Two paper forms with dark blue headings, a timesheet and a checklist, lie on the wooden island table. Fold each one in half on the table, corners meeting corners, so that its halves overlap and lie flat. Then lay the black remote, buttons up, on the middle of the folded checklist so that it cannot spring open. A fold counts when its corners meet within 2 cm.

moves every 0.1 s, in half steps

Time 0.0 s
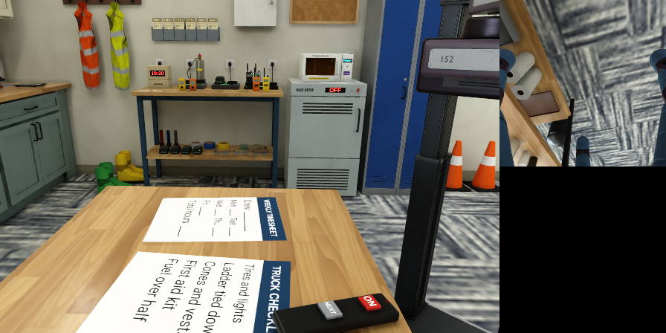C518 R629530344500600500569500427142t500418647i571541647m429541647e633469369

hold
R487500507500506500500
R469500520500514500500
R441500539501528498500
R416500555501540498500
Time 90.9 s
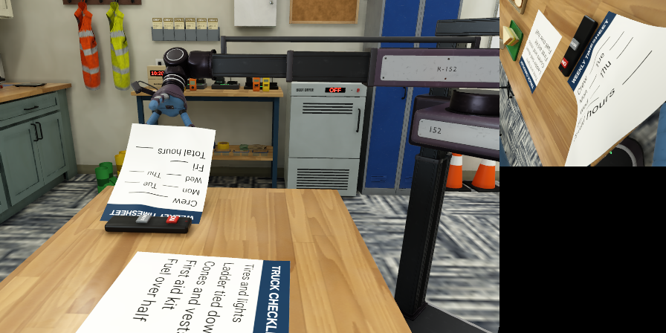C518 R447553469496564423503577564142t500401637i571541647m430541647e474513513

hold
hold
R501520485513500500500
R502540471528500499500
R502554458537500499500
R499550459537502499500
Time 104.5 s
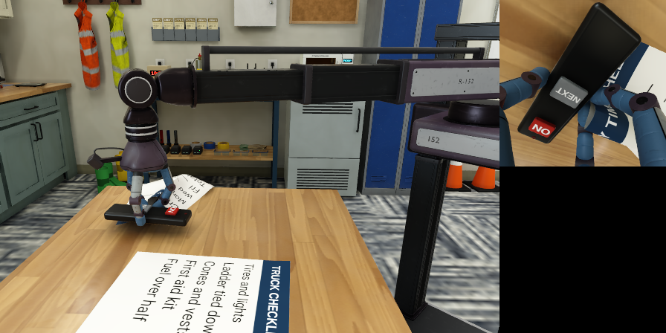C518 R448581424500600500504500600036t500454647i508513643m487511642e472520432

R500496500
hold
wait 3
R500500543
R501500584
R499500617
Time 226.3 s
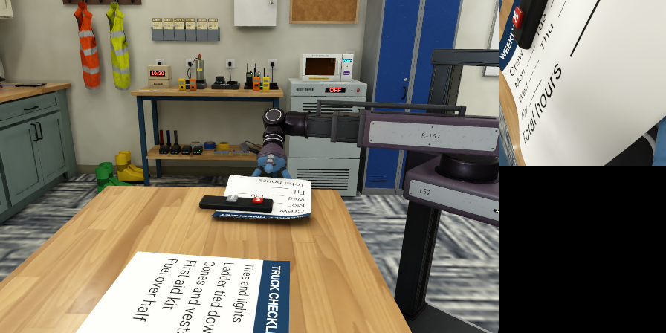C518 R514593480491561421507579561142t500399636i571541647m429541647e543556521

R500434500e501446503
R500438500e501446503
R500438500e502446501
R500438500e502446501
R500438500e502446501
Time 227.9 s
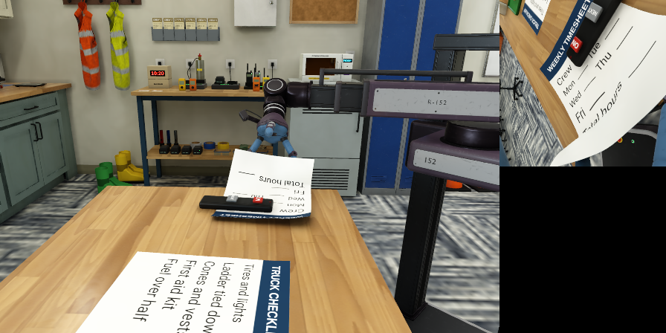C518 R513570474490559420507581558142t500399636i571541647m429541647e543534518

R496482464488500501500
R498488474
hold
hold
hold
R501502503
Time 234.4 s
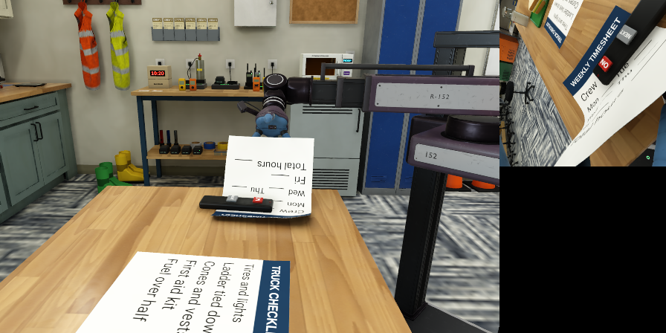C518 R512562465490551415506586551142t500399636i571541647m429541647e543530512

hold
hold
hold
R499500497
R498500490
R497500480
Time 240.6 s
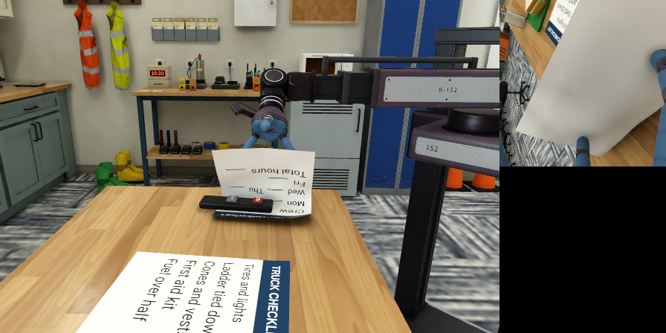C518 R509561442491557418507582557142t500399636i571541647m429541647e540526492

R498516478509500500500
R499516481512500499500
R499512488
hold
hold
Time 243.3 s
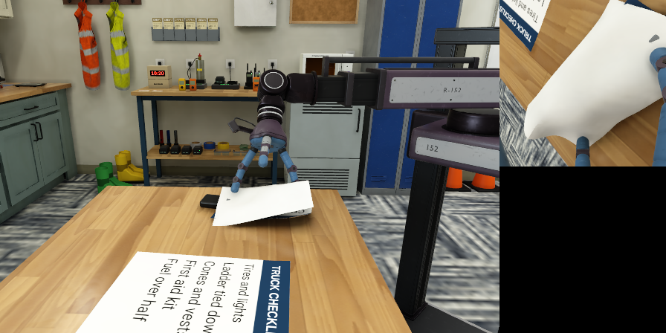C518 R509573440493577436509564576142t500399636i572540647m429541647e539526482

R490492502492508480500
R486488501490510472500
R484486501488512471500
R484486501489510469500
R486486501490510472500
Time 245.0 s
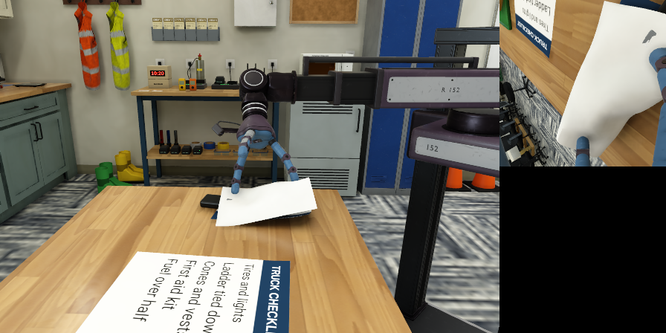C518 R505569441505571429533565568142t500399636i571540647m429541647e527525485

R506508494504510514500
R505510496506510514500
R506512497508506515500
R506512497508502515500
R505508498506500510500
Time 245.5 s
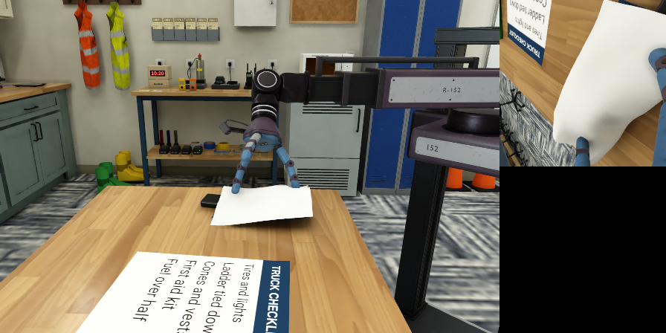C518 R506571440493574433530565570142t500399636i571539647m429540647e535526483

hold
hold
hold
R502502501504500505500
R503506504507498508500
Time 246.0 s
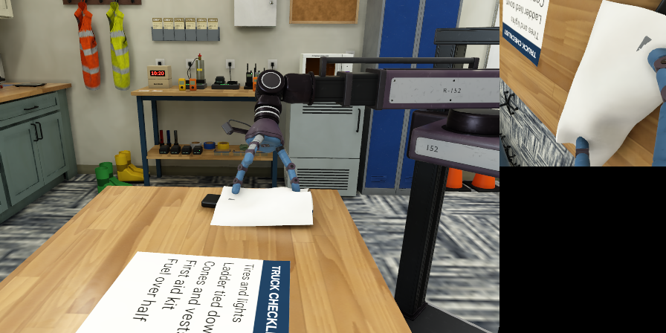C518 R507572440490576435527565571142t500399636i570539647m429540647e537526482

R505510507511496510500
R506512510511494510500
R507514513511492506500
R506514514510492503500
hold
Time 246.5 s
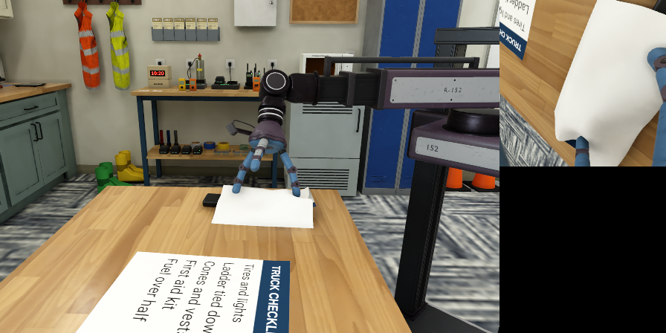C518 R508575442489580441520560578142t500399636i570537647m429540647e540525481

R501506507
hold
hold
hold
R498498499
R498490499e497490501
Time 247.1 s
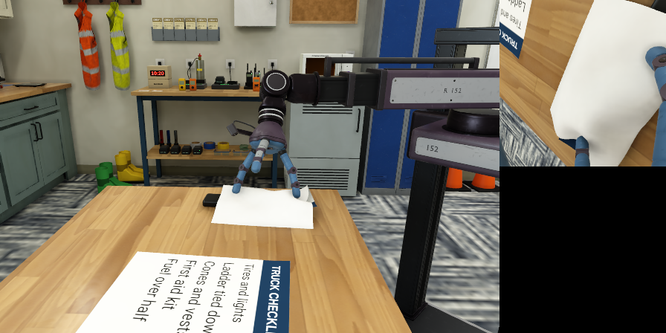C518 R508575443489580442519559578142t500399636i570536648m429540647e540526481

R498474499e497474501
R500460500e498458499
R500456500e500456500
R500466500500500500500e500466500
hold
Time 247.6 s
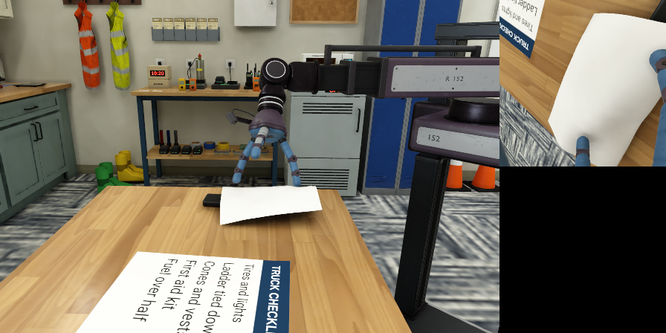C518 R508568443489580442520559578142t500399636i570541647m429541647e539519481

R500496500
hold
hold
hold
hold
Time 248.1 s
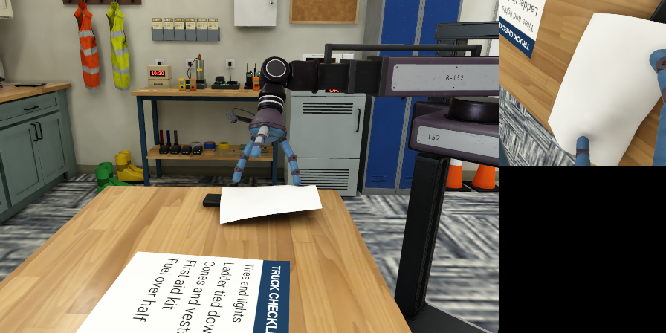C518 R508568443489581442520559578142t500399636i570541647m429541647e539518481

hold
hold
R500498500
R500486500e500488500
R500470500e500470500
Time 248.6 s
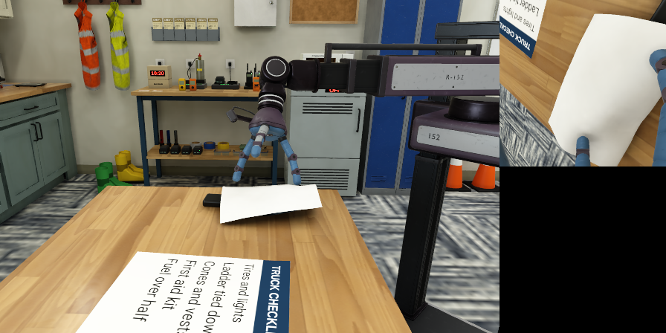C518 R508567443489580441520559578142t500399636i570541647m429541647e540518481

R500456500e500454500
R500454500e500452500
R500464500e500464500
hold
hold
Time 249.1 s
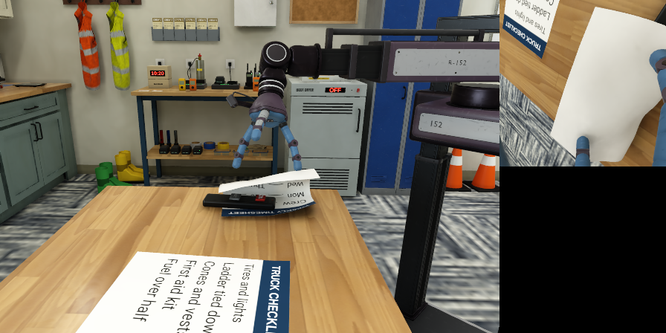C518 R508559443489580442520559578142t500399636i570541647m429541647e540509481

hold
hold
hold
hold
hold
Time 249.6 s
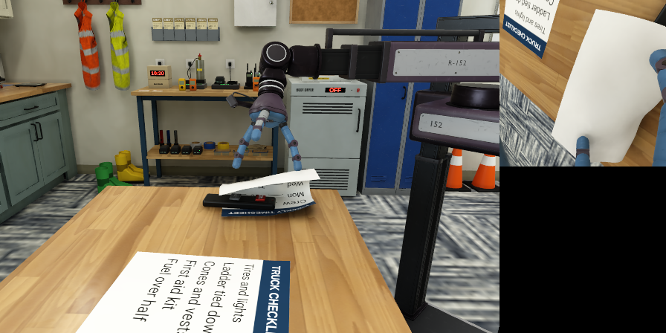C518 R508559443489580442520559578142t500399636i570541647m429541647e540510481

hold
hold
R500502500503498499500
R500504500504496497500
R500506500506494497500
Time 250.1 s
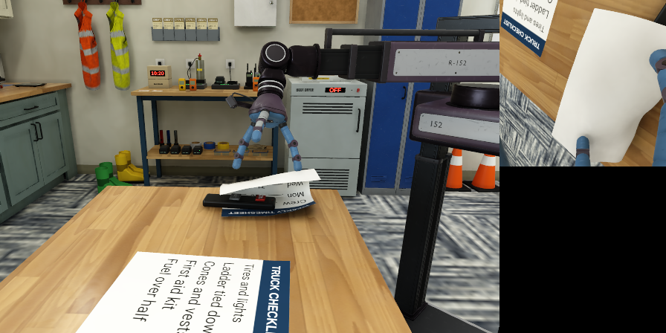C518 R508560443491581442519558579142t500399636i570541647m429541647e539510481

R500508500507492495500
R500510500507490495500
R500510500508490493500
R500510500510490494500
R502510501510490494500
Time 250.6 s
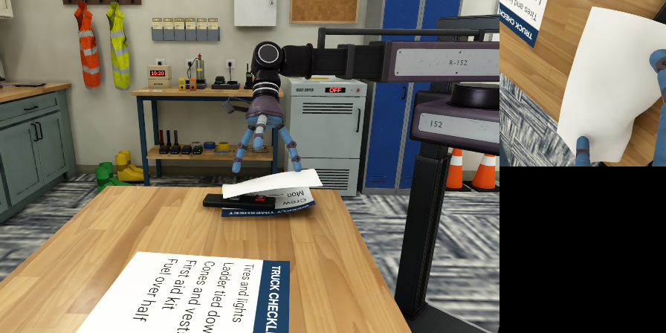C518 R508562443499585447516552584142t500399636i570541647m429541647e535509479

R502508501509490496500
R502508501507490495500
R500508500508490493500
R500508500508488493500
R500506500508488493500
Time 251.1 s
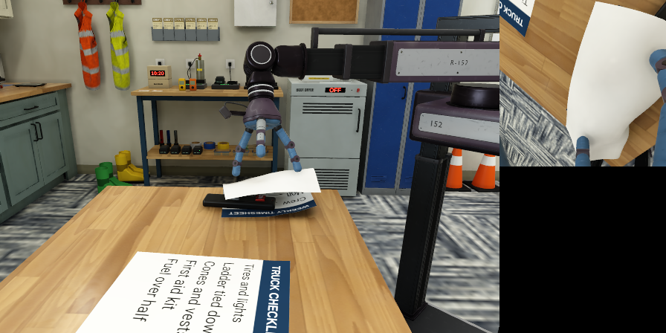C518 R509564444507588453511546588142t500399636i570541647m429541647e530509476

R500506500506490494500
R500504500506492494500
R500504500505494496500
hold
hold
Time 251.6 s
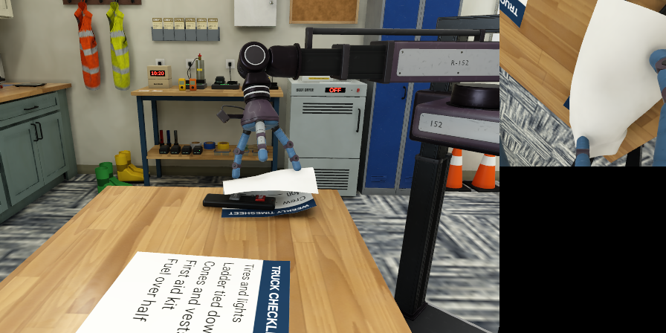C518 R509564444512589457508543590142t500399636i570541647m429541647e527509474

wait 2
R500504500
R500514500e500514500
R500524500e500524500
R500526500e500526500
hold
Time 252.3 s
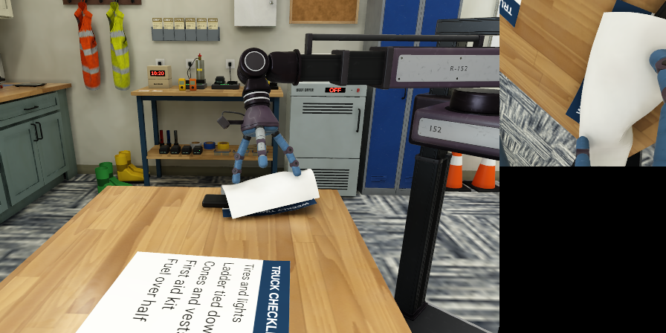C518 R509568444512589457508543590142t500399636i570541647m429541647e527513474

hold
hold
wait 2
R499504502506498501500
R501510503510498503500
R501512503513500505500
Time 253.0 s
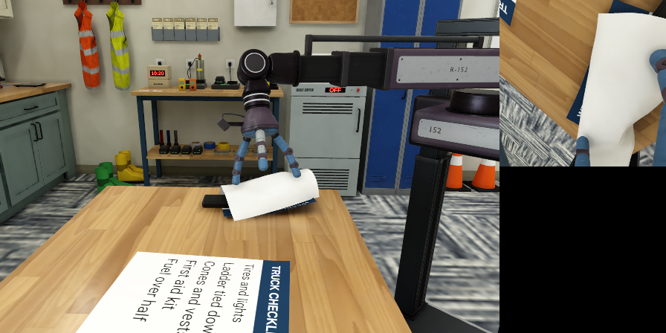C518 R509569444512591459507540591142t500399636i570541647m429541647e527513473

R501512503513500505500
R501512503515500506500
R501510503513500505500
R502508501510500503500
hold
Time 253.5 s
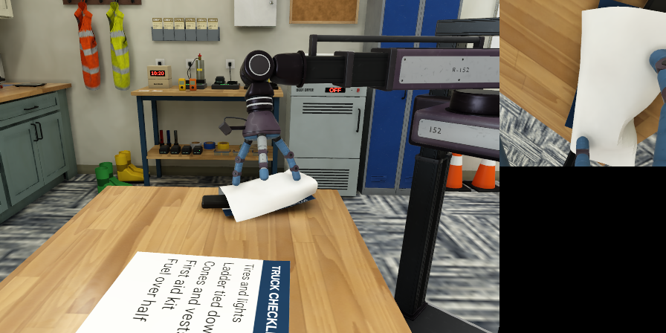C518 R509572445509594468506531595142t500399636i570541647m429541647e529513469

hold
R500500500
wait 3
R500496500
R500484500e500484500
R500466500e500468500
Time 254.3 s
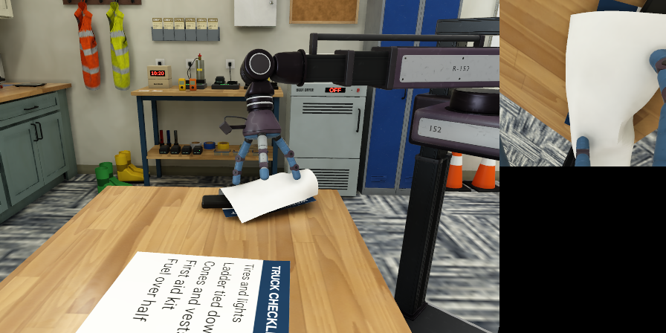C518 R509570445509595469506530595142t500399636i570541647m429541647e529513468

R500448500e499454502
R500436500e497446505
R500432500e497446505
R500434500e498446504
R498434499e499446502
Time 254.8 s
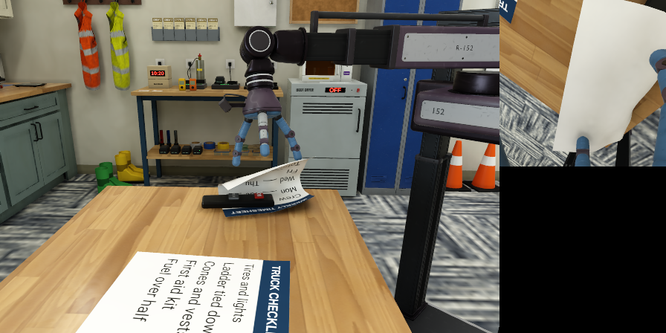C518 R510558445509594468506532595142t500399636i570541647m429541647e528501469

R498436499e499446502
R500444500e502446496
R500460500e503458495
hold
R500496500
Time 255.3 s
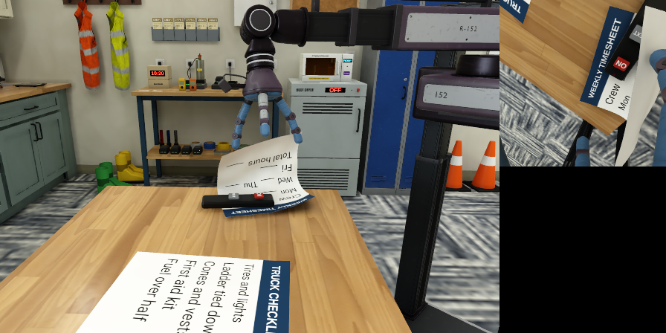C518 R509549445509595469506530595142t500399636i570541647m429541647e528491468

hold
hold
hold
hold
hold
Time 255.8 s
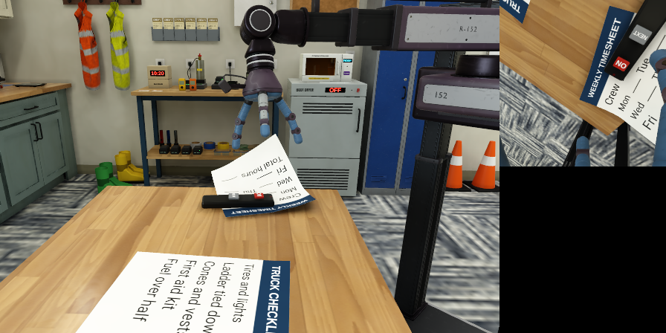C518 R509549445509595469506530595142t500399636i570541647m429541647e529491468

hold
hold
hold
hold
R498506512508490506500
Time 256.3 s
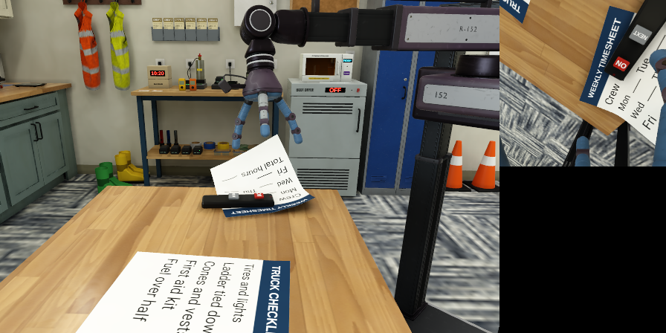C518 R509549445509595469506530595142t500399636i570541647m429541647e529491468

R499510524515480510500
R498514533519472515500
R500512534522470514500
R499510536524470515500
R500506534523472512500
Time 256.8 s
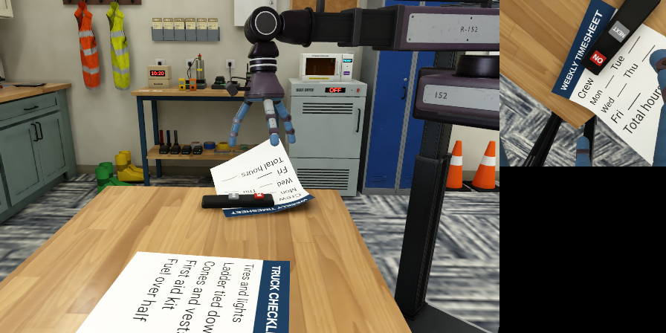C518 R509552453504599486483514598142t500399636i570541647m429541647e531491467

R499504524516482508500
hold
hold
R500500500
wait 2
R500508500e500508500
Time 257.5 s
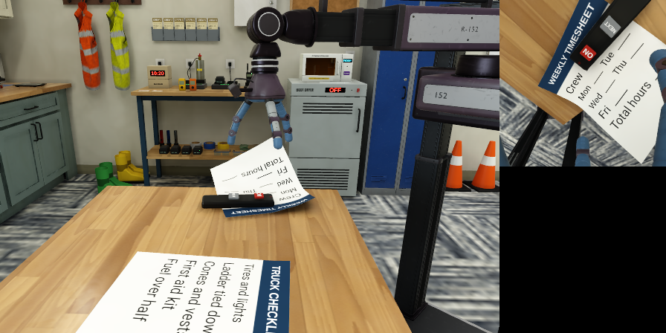C518 R509552455502600491477509597142t500399636i570541647m429541647e532491466

R500522500e498522499
R500542500e498538499
R500558500e499550497
R500568500e499554497
R500566500e499554497
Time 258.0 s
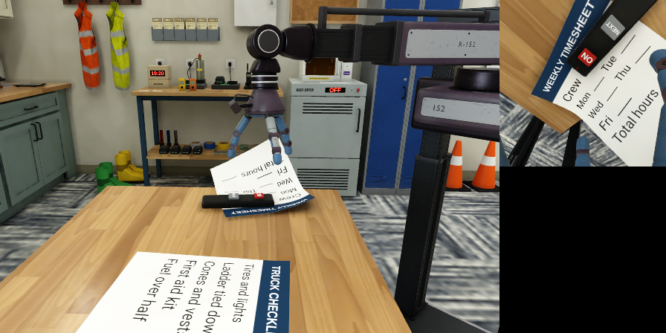C518 R509562455502600492477509597142t500399636i570541647m429541647e532499466

R500568500e499554497
R500568500e499554497
R500566500e498554499
R500564500e498554499
R500554500e499554502
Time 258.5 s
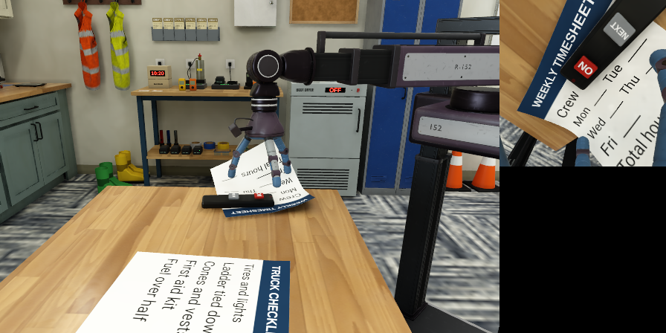C518 R509574455502600492477508597142t500399636i570541647m429541647e532512465

R500538500e499538502
hold
hold
hold
R500500500
R500510500e498510499
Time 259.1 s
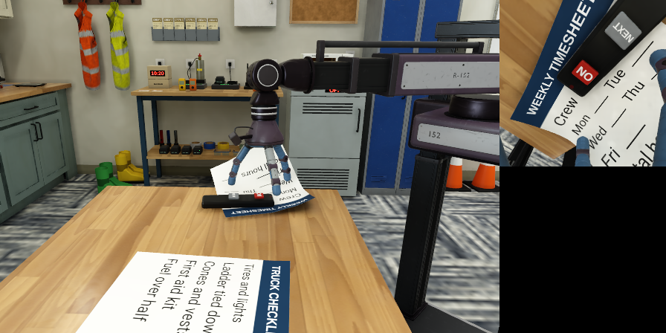C518 R509578455502600491477509597142t500399636i570541647m429541647e532516466

R500526500e498526499
R500542500e498542499
R500546500e498546499
R500538500e498538499
hold
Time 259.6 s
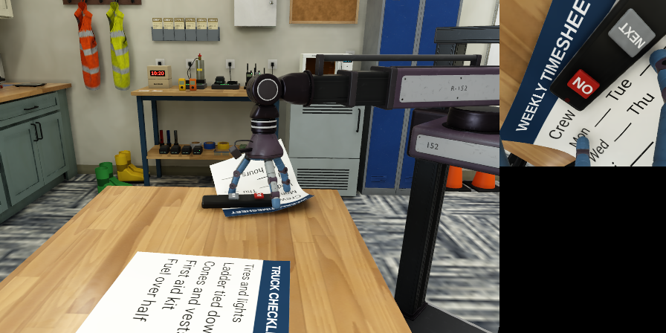C518 R509586455502600491477509597142t500399636i570541647m429541647e532524466

hold
hold
hold
hold
hold
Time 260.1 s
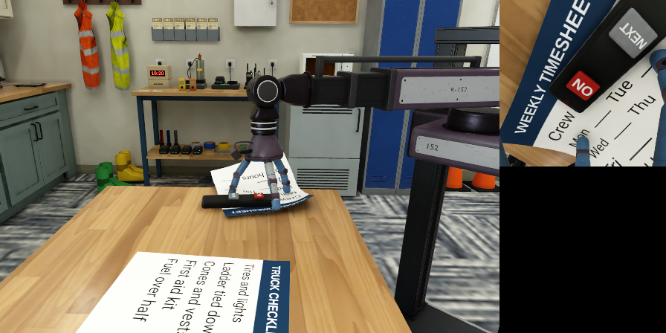C518 R509586455502600491477509597142t500399636i570541647m429541647e532525466

R500502500
hold
hold
hold
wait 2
R500502500
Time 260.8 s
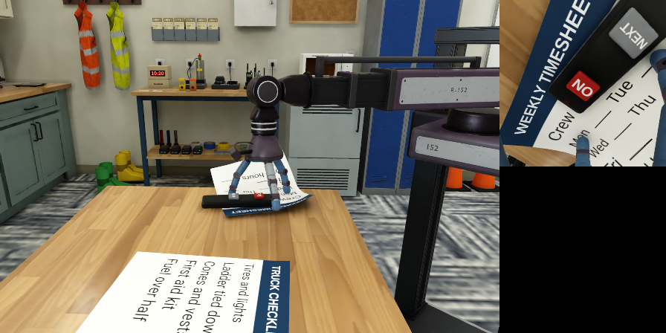C518 R509586455502600491477509597142t500399636i571541647m429541647e532525466

hold
hold
hold
hold
R496500491
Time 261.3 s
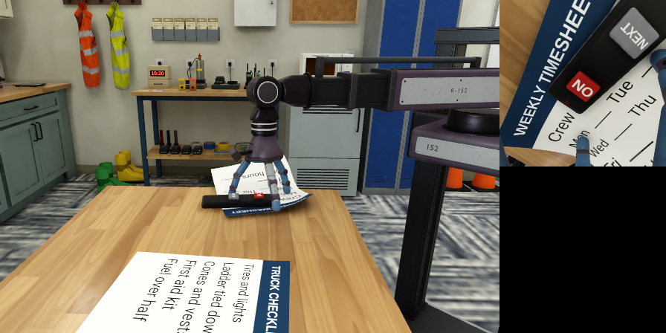C518 R509587455502600492477508597142t500399636i571541647m429541647e532525465

R494500481500502500500
R490500468498504499500
R486500459498506499500
R484500453498506499500
R483500450498508499500
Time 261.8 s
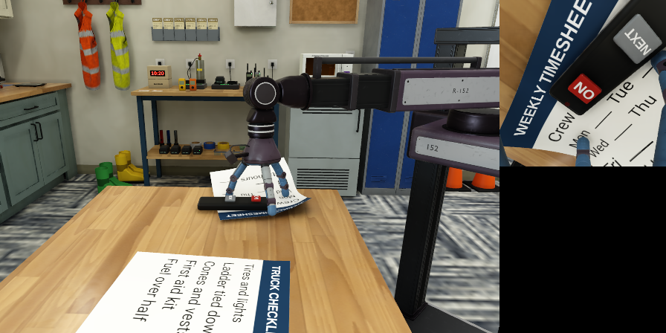C518 R507587449502600492480508598142t500399636i570543647m429542646e530525460

R483500450498508499500
R483500450498508499500
R483500450498506499500
R484500449498506499500
R483500450498506499500
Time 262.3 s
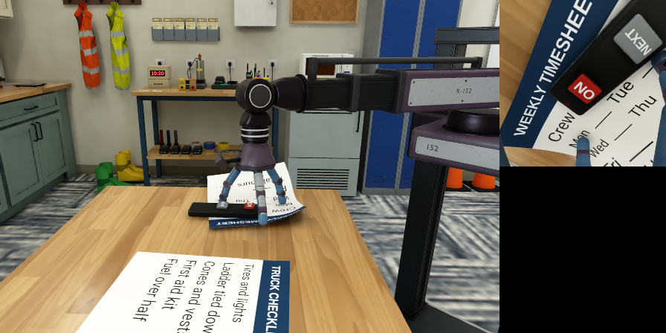C518 R503587438501600492486508599142t500399636i570543646m429542646e526525451

R483500450498508499500
R483500450498508499500
R483500450498508499500
R483500450498506499500
R485500451498506499500
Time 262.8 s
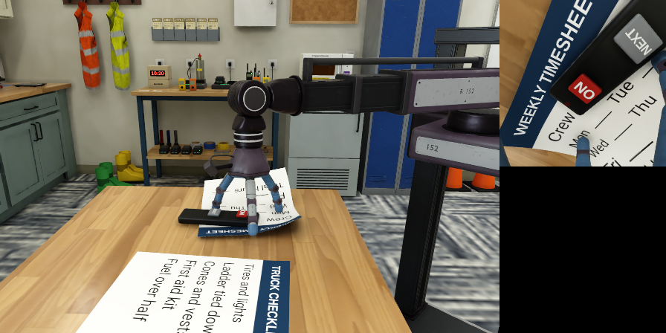C518 R500587428501600492492508599142t500399636i571543646m429542646e522525442

R486500459
R490500468498504499500
R492500480
hold
hold
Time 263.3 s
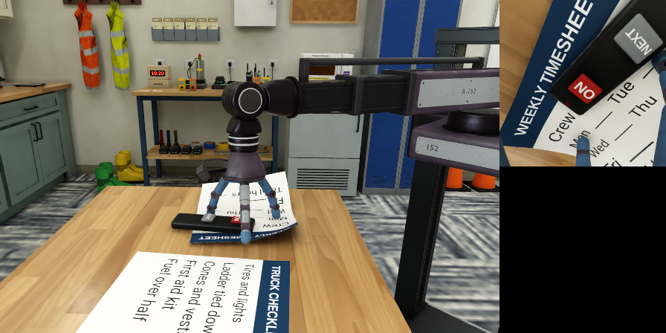C518 R498587422501600492495508600142t500399636i571543646m429542646e520525436

hold
hold
R498490499e499490502
R498472499e499472502
R500456500e499456502
R500448500e502448501
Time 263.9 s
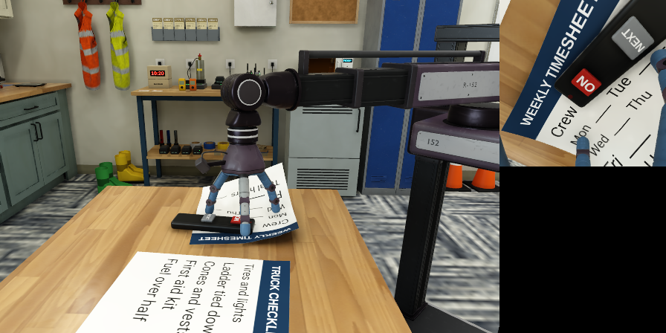C518 R497582421501600491495509599142t500399636i571541647m429541647e520522437

R500454500e502454501
R500470500e502468501
R500486500
hold
hold
hold
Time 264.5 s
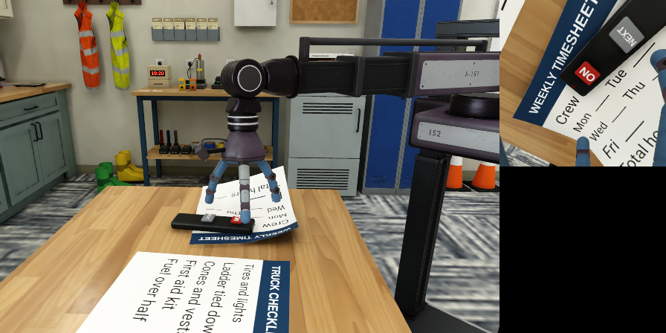C518 R497577421501600491495509599142t500399636i571541647m429541647e520515437

R469500506506512501500t500523511i496497500m504497500
R440500511511524501500t500529511i491495500m509495500
R415500516513532500500t500527508i490494500m510494500
R416500517513532500500i491495500m509494500
R443500513511522501500t500506500i491494499m509494499
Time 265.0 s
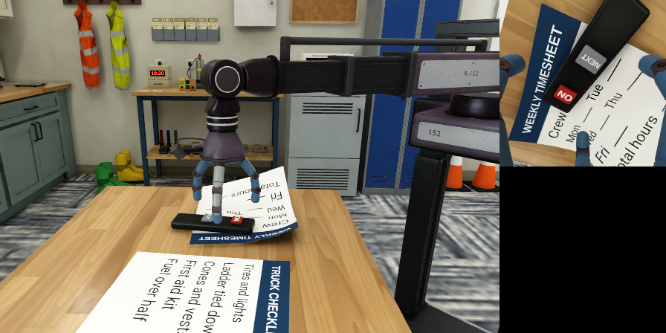C518 R485577424500600498511502599124t500429647i560535647m440535647e509515435

R472500506t500504500i491494500m510494500
Rt500503500i491494500m510494500
Rt500505500i490494500m511494500
Rt500508500i496498500m504498500
Rt500510500i496498500m504498500
